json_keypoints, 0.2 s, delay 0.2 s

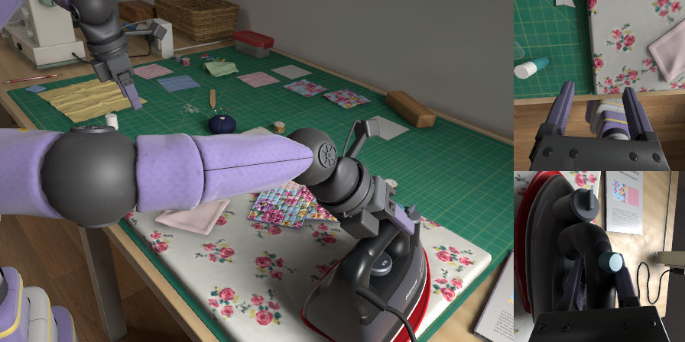R 599 -302 173, 73 -14 -67, 45 -65 61, 30. L 330 168 195, 25 4 -97, 14 -99 0, 54. Camera 260 -617 530, 34 77 -55, 93 -37 5
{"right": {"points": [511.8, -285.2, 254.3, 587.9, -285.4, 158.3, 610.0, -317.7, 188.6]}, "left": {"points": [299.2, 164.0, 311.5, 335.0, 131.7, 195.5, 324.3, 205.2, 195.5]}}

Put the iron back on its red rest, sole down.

{"right": {"points": [509.6, -282.3, 256.9, 592.6, -292.0, 170.2, 601.5, -305.0, 182.5]}, "left": {"points": [298.8, 164.4, 311.6, 334.7, 132.0, 195.6, 324.0, 205.4, 195.5]}}
